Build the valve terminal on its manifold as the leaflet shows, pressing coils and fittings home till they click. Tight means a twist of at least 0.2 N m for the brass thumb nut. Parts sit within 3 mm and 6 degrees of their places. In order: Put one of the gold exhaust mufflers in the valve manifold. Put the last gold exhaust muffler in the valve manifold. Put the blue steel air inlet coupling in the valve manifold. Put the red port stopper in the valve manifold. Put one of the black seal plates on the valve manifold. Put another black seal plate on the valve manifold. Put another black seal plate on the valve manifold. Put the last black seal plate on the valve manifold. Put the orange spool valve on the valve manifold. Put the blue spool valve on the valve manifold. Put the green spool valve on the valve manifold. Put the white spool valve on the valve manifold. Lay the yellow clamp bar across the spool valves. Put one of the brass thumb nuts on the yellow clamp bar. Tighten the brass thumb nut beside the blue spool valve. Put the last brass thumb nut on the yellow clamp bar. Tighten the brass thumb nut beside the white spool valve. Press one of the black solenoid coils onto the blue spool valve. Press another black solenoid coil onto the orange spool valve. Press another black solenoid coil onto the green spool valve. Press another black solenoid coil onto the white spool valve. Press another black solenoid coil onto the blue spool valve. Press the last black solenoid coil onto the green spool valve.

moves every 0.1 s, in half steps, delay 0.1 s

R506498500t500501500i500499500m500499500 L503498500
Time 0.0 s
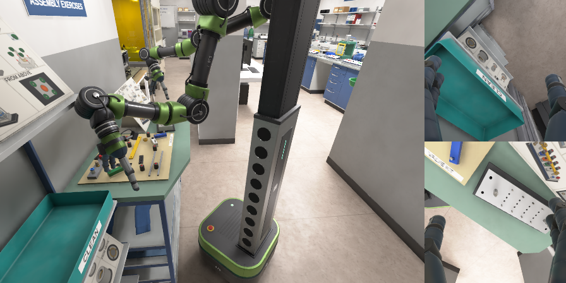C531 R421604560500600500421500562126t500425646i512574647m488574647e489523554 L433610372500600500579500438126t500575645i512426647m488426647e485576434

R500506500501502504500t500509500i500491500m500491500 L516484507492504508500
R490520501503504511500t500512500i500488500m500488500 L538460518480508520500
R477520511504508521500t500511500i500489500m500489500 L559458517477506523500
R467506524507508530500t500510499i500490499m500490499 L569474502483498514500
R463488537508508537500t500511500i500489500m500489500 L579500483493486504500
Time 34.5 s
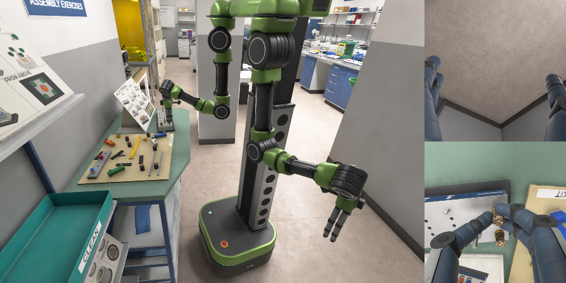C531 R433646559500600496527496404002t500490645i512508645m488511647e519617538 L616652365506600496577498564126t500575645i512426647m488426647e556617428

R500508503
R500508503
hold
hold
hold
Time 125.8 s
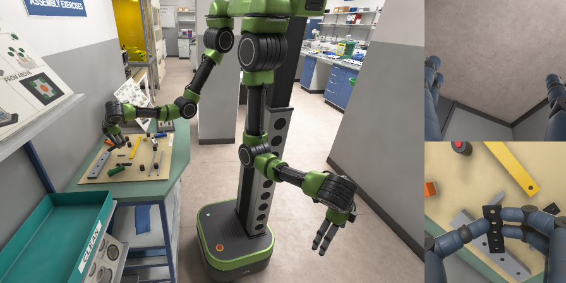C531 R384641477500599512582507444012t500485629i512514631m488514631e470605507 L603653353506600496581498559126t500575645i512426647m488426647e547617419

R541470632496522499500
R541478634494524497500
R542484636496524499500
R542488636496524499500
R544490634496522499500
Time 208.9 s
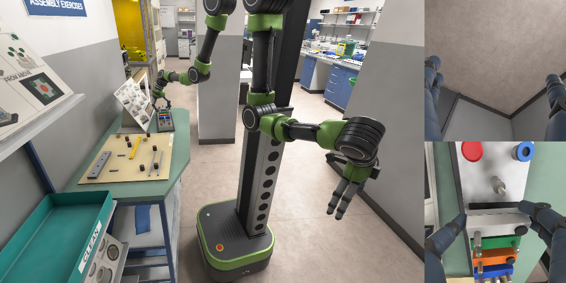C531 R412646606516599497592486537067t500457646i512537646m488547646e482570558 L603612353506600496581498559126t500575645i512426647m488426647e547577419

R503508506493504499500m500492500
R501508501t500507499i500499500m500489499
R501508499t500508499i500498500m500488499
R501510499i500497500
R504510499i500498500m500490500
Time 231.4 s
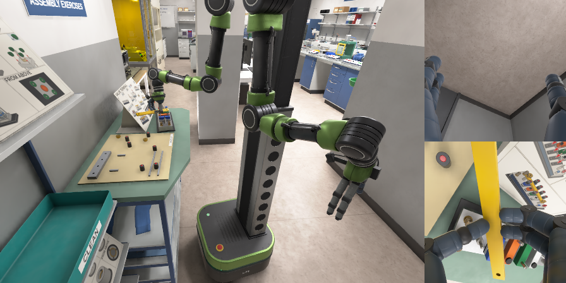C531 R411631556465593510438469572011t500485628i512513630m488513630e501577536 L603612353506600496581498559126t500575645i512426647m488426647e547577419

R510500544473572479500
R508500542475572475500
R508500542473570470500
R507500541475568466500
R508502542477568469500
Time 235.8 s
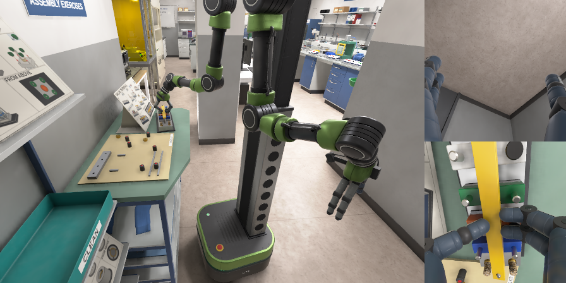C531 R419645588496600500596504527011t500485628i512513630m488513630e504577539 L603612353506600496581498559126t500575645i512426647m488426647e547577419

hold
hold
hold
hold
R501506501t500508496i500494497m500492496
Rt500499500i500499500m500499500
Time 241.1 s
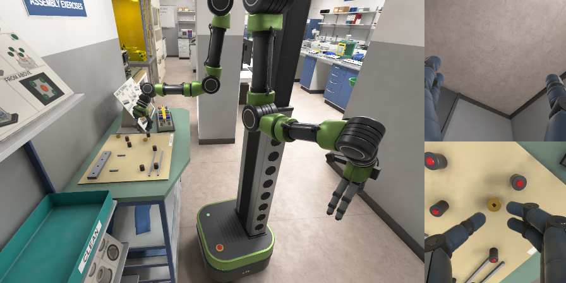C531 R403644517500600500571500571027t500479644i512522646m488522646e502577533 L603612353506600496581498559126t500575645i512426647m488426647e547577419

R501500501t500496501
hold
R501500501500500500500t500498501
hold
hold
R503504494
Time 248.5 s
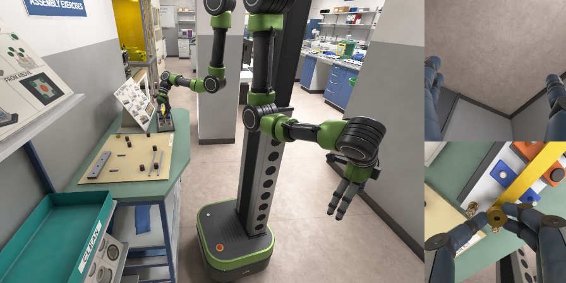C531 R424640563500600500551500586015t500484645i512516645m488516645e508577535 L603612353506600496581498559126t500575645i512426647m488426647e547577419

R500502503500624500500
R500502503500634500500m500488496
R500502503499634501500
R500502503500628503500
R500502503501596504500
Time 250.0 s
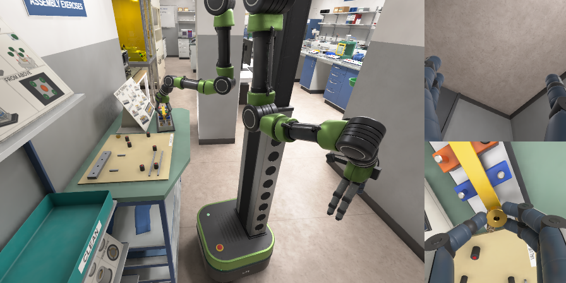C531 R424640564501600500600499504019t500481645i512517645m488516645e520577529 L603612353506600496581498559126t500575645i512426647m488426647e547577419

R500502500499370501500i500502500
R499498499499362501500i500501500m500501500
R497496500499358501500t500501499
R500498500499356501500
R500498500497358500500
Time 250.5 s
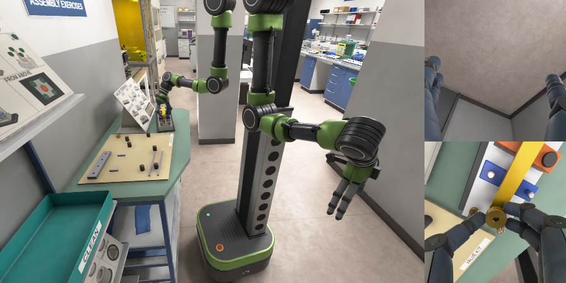C531 R425640563500600501552499585021t500480645i512518646m488519645e508577535 L603612353506600496581498559126t500575645i512426647m488426647e547577419

R500498500497390500500
R500496500496434499500
Rt500499500
hold
hold
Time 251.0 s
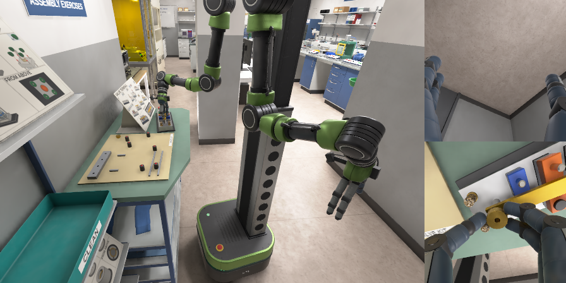C531 R424640563500600499506501600022t500480644i512519646m488519645e500577539 L603612353506600496581498559126t500575645i512426647m488426647e547577419

hold
R501500501500504500500t500502501i500497501m500503501
R501498501500506500500
R501498501500508500500t500503501i500497501m500502501
R503496500500516500500t500504500i500501500
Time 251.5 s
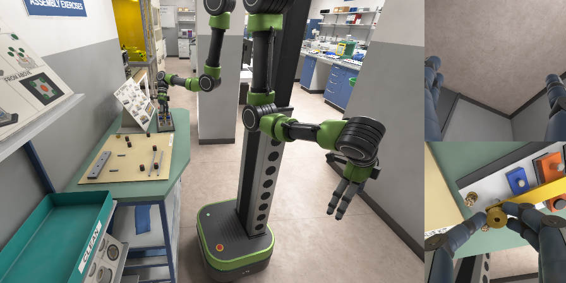C531 R424640563500600499508501600021t500481645i512517647m488521646e500577539 L603612353506600496581498559126t500575645i512426647m488426647e547577419

R501498501501552499500t500505500i500501500
R500498500503592500500t500504498i500495498m500496499
R500498503501622501500t500507497i500491497m500493498
R501498501500636503500t500509496i500490497m500492498
R501498501500640503500t500510496i500489497m500493498
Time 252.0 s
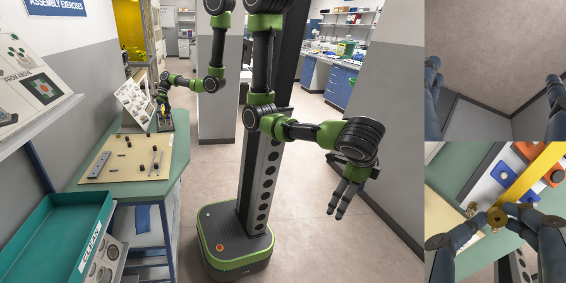C531 R424640563501600500565499576016t500483645i512516646m488517646e509577534 L603612353506600496581498559126t500575645i512426647m488426647e547577419

R501498501500640503500t500512495i500488496m500493498
R501498501500634503500t500514493i500487495m500493497
R501498501500628503500t500517492i500486494m500491497
R501496501501596504500
R500496500501556504500m500492497
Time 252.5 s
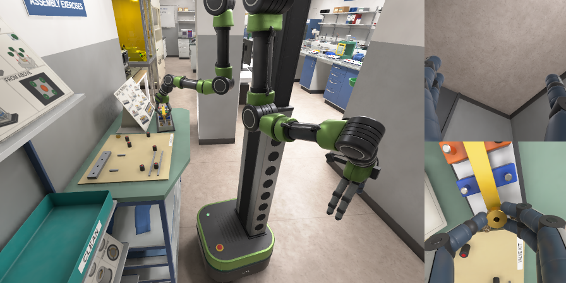C531 R424640564501600499600499493014t500484644i512515646m488515645e520577529 L603612353506600496581498559126t500575645i512426647m488426647e547577419

hold
hold
Rt500516493
Rt500515494i500487495m500493497
Rt500510496i500491497m500495498
R501496501500496500500t500502499i500498499m500499499
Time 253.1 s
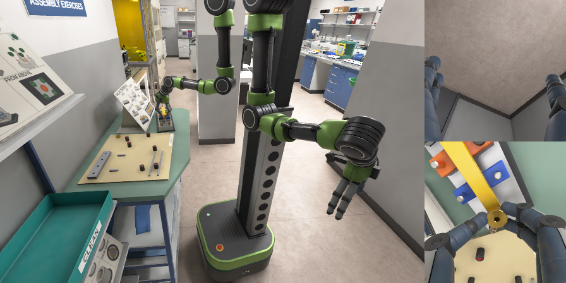C531 R424640564500600500599500483015t500484644i512515646m488516645e521577529 L603612353506600496581498559126t500575645i512426647m488426647e547577419

R503498500500482500500t500499500i500501500m500501500
R503498500500448500500t500498500i500502500m500502500
R501498499500412500500t500498500i500502500m500502500
R501500499500384500500
R500500500499368501500
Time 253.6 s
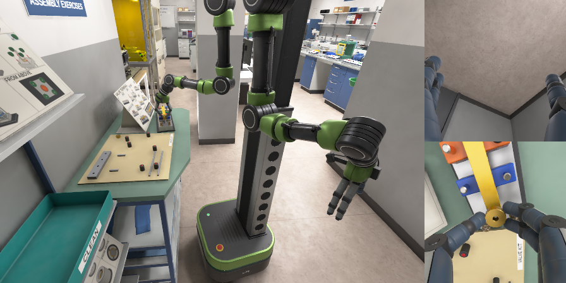C531 R425640563501600500597499525022t500480645i512518647m488518645e518577529 L603612353506600496581498559126t500575645i512426647m488426647e547577419

R500498500499360501500
R499498501499358501500
R499498501497358500500m500499500
R500498500497362500500i500501500m500500501
R501498501497398500500m500500501
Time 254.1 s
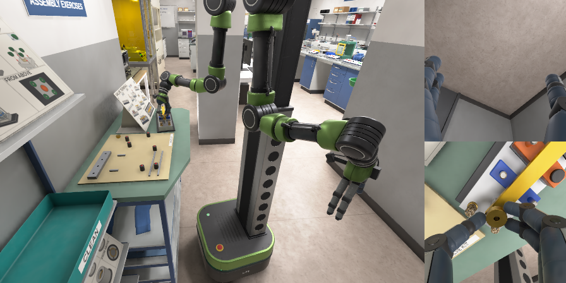C531 R424640563499600501530499595021t500480645i512519647m488518645e504577537 L603612353506600496581498559126t500575645i512426647m488426647e547577419

R503498500m500501500
Rm500500499
R503498500500494497500
hold
hold
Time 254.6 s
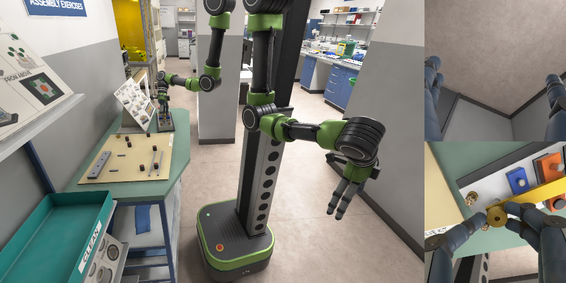C531 R425640563500600500506500600022t500480645i512520647m488519645e500577539 L603612353506600496581498559126t500575645i512426647m488426647e547577419

hold
R501500501500504500500t500503501i500495500m500498502
R501500501500506500500
R501500501500508500500t500503501i500495500
R500498500500516500500t500499500i500500499m500495500
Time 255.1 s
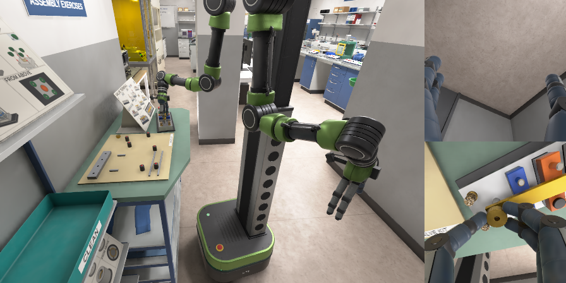C531 R425640563500600500508500600018t500482646i512517647m488518647e501577539 L603612353506600496581498559126t500575645i512426647m488426647e547577419

R500500500500552500500t500506498i500494498m500495498
R500500500500592500500t500514494i500489496m500490496
R501500501500622500500t500520491i500485494m500486494
R501498501501634501500t500516493i500487495m500488495
R501498501500640503500t500517492i500486495m500487495
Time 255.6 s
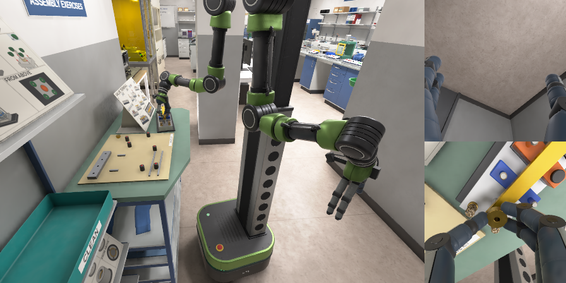C531 R424640563501600500565499576014t500484644i512515646m488516646e509577534 L603612353506600496581498559126t500575645i512426647m488426647e547577419

R501498501500640503500
R501498501500634503500
R501496501500626503500
R501496501501596504500
R500496500501556504500
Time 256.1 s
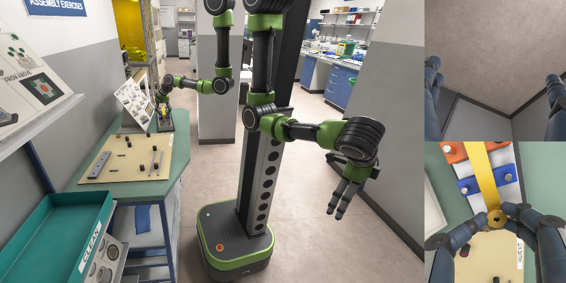C531 R424640564501600499600499494014t500484644i512515646m488515646e520577529 L603612353506600496581498559126t500575645i512426647m488426647e547577419

hold
hold
Rt500517493i500487495m500488495
Rt500512496i500491497m500491497
Rt500508497i500494498m500494498
R501496499500496500500t500502499i500498499m500498499
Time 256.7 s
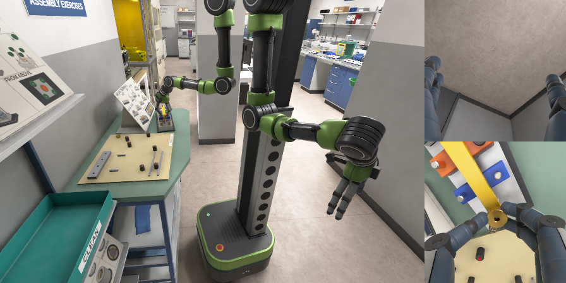C531 R424640564500600500599500483015t500483645i512515646m488516646e521577529 L603612353506600496581498559126t500575645i512426647m488426647e547577419

R503498500500484500500t500499500i500501500m500501500
R503498500500448500500t500498500i500502500m500502500
R503500500501412499500t500497500i500503500m500503500
R501500499500384500500
R500500500499368501500
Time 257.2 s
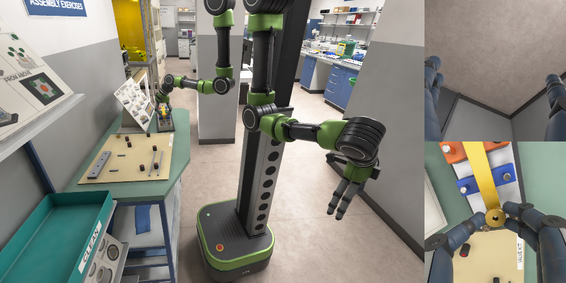C531 R425640563501600500597499525023t500479645i512519647m488519646e518577529 L603612353506600496581498559126t500575645i512426647m488426647e547577419

R500498500499360501500
R499498501499358501500
R499498501499356501500i500502500m500501500
R500498500497362500500t500499500m500502500
R500498500496398499500
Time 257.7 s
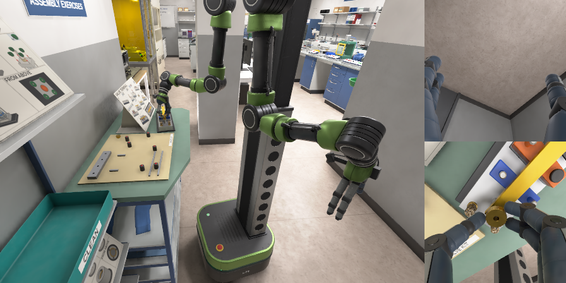C531 R425640563499600501530499595024t500479645i512521647m488520647e504577537 L603612353506600496581498559126t500575645i512426647m488426647e547577419

R503498500497444497500
Rt500499501
hold
R501498501
hold
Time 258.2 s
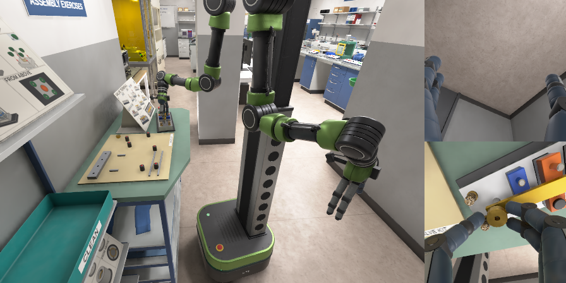C531 R425640563500600500506500600027t500477646i512521647m488521647e500577539 L603612353506600496581498559126t500575645i512426647m488426647e547577419

hold
R501500501500502500500t500504500i500496500m500497500
R501500501500506500500t500506500i500495500m500495500
R501500501500508500500t500506500i500495500
R503500500500516500500t500505500i500495500m500495500
R501500501501552501500t500502499i500499499m500499499
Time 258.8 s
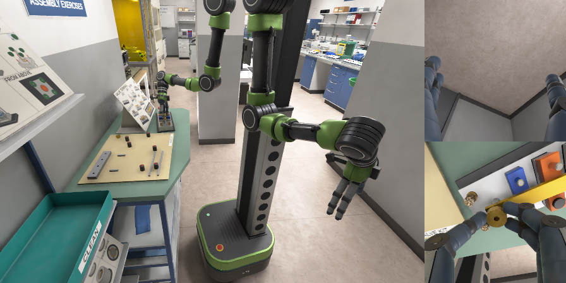C531 R425640563500600500509500600018t500482646i512517647m488518647e501577539 L603612353506600496581498559126t500575645i512426647m488426647e547577419

R500500500501592501500t500509497i500494498m500494498
R500500500500622500500t500515493i500489496m500489496
R501498501500634500500t500519491i500486495m500486495
R500498503499638501500t500519491i500486494
R503498503500640503500i500485495m500486495
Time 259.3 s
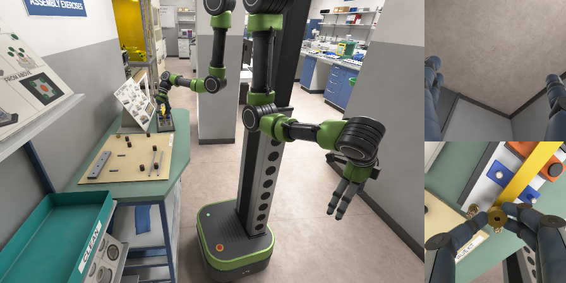C531 R424640563501600500572499569014t500484645i512516646m488516646e512577532 L603612353506600496581498559126t500575645i512426647m488426647e547577419

R503498503500634503500m500487495
R503496503501628504500
R501496501501596504500i500486494
R500496500501556504500
hold
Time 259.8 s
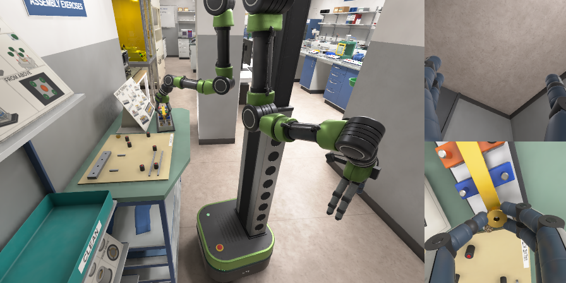C531 R424640564501600499599499489014t500484645i512515646m488515646e521577529 L603612353506600496581498559126t500575645i512426647m488426647e547577419

hold
hold
hold
R501496501500498500500t500513495i500491497m500492497
R503498500500488500500t500503499i500498499m500498499
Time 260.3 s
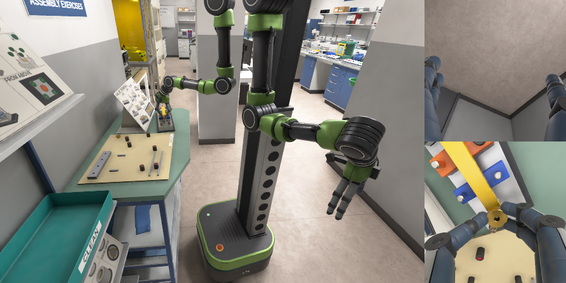C531 R424640564500600500599500484014t500484645i512515646m488515646e521577529 L603612353506600496581498559126t500575645i512426647m488426647e547577419

R503498500500456500500t500499500i500501500m500501500
R503498500501418499500t500498500i500502500m500502500
R503498500500388500500t500497500i500503500m500503500
R501498499500370500500i500503500m500504500
R500500500499362501500t500499499
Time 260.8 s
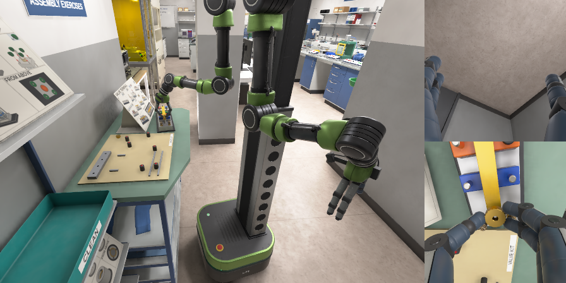C531 R425640563501600501592499539023t500479646i512519647m488519646e516577530 L603612353506600496581498559126t500575645i512426647m488426647e547577419

R499498501499358501500
R499498501497358500500i500502500
R500498500497358500500t500499500
R500498500497390500500
R501498499497434500500m500501500
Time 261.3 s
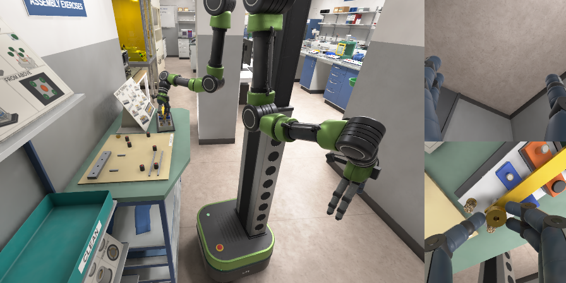C531 R424640563499600501517500598025t500478645i512521647m488520646e503577538 L603612353506600496581498559126t500575645i512426647m488426647e547577419

hold
hold
hold
hold
R501500501501504499500t500504501i500495500m500496500
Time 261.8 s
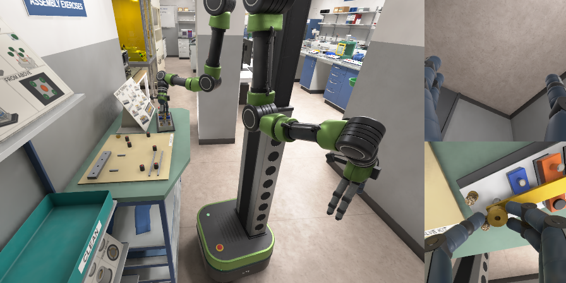C531 R425639563499600500505500600026t500478645i512521647m488521646e501577539 L603612353506600496581498559126t500575645i512426647m488426647e547577419

R500500503501506499500
R501500501500508500500t500504500i500495500m500496500
R501500501500516500500t500505500i500495500m500496500
R501500501500552500500t500501500i500499500m500495500
R501500501500592500500t500501499i500498499m500499500
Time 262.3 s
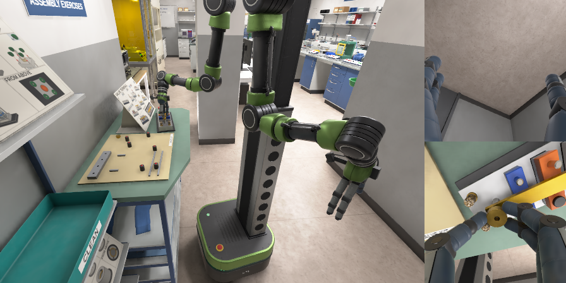C531 R424640563500600500517500598018t500482646i512517647m488517647e502577538 L603612353506600496581498559126t500575645i512426647m488426647e547577419

R501500501500622500500t500508496i500493497m500495498
R501500501499634501500t500516493i500488495m500490496
R501498501499640501500t500520491i500485494m500487494
R501498501500640503500
R501498501501634501500m500488495
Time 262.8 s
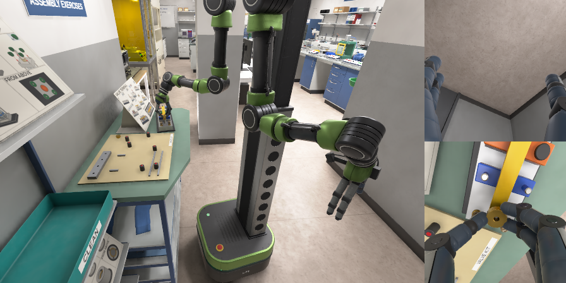C531 R424640564502600500590499544014t500483645i512515646m488515646e515577531 L603612353506600496581498559126t500575645i512426647m488426647e547577419

R501496501501626504500
R501496501501596504500i500487495m500489496
R501496501501556504500
hold
Rt500518493
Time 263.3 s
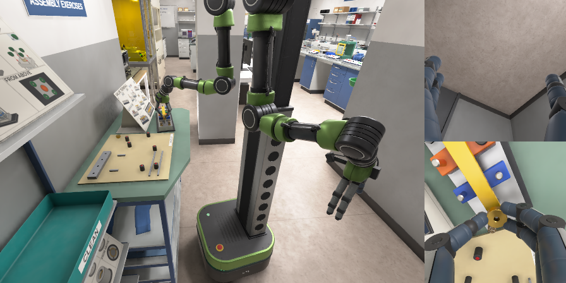C531 R424640564500600499599500484014t500484644i512515646m488515646e521577529 L603612353506600496581498559126t500575645i512426647m488426647e547577419

Rt500513495i500491497m500492497
hold
Rt500508497i500494498m500495498
R501498501500496500500t500502499i500498499m500498499
R503498500500484500500t500499500i500501500m500501500
R503498500500448500500t500498500i500502500m500502500
